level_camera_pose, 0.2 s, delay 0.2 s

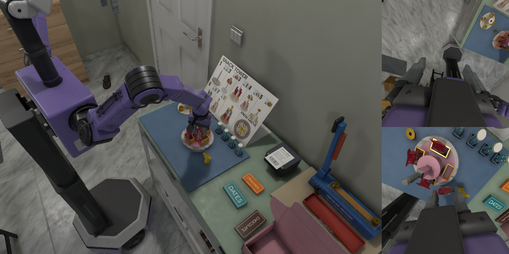R 37 898 738, 0 100 8, 95 2 -32, 38. L -371 513 1158, 0 100 0, 67 0 -74, 94. Base. Camera 1056, 0 76 65, 100 0 0
R509724434500600508595502468038 L407628540500600500567500426094 B500500500

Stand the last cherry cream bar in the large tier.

R512725437497597524600503502000 L407628539500600500567500426094
